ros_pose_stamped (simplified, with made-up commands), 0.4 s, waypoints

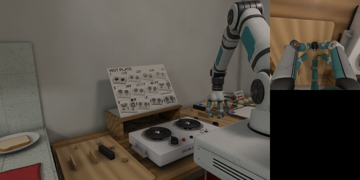R 523 -362 84, -1 1 -100, 75 66 0, 45, tips 0 -31 146, 29 -10 147, 18 25 146, -19 25 146, -29 -9 146. Base. Camera -159 554 446, 87 -47 -18, -48 -87 -5
pose: {position: {x: 0.5229, y: -0.3619, z: 0.0844}, orientation: {x: -0.412, y: -0.911, z: -0.004, w: 0.005}}
gripper: {position: 0.0455}
thumb: {thumb_x: 0.0000, thumb_y: -0.0310, thumb_z: 0.1464}
index: {index_x: 0.0290, index_y: -0.0096, index_z: 0.1465}
middle: {middle_x: 0.0177, middle_y: 0.0247, middle_z: 0.1464}
ring: {ring_x: -0.0185, ring_y: 0.0246, ring_z: 0.1465}
little: {little_x: -0.0292, little_y: -0.0095, little_z: 0.1464}
base: {forward: 0.0000, left: 0.0000, turn_left: 0.000}

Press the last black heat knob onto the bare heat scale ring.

pose: {position: {x: 0.5219, y: -0.3636, z: 0.0644}, orientation: {x: -0.412, y: -0.911, z: -0.003, w: 0.002}}
gripper: {position: 0.0456}
thumb: {thumb_x: 0.0000, thumb_y: -0.0311, thumb_z: 0.1464}
index: {index_x: 0.0292, index_y: -0.0096, index_z: 0.1465}
middle: {middle_x: 0.0177, middle_y: 0.0253, middle_z: 0.1465}
ring: {ring_x: -0.0187, ring_y: 0.0247, ring_z: 0.1464}
little: {little_x: -0.0293, little_y: -0.0094, little_z: 0.1463}
base: {forward: 0.0001, left: 0.0001, turn_left: 0.000}
